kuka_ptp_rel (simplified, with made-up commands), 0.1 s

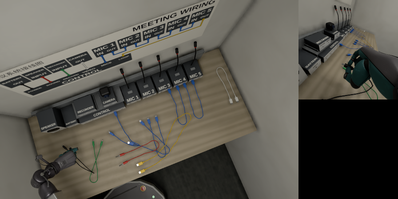R joints -15 84 89 -42 -81 121, 674 33 173, 35 -2 -94, -5 -100 0, 0, tips 17 40 104, 20 59 103, 7 32 72, -8 28 68, -16 29 61. Torso joints 699. Base. Camera 546 -397 1404, 17 -7 -98, -42 -91 0

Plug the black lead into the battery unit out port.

PTP_REL {A1 0.02, A2 -0.12, A3 1.2, A4 -0.01, A5 0.10, A6 0.06}
GRIP(0.4)
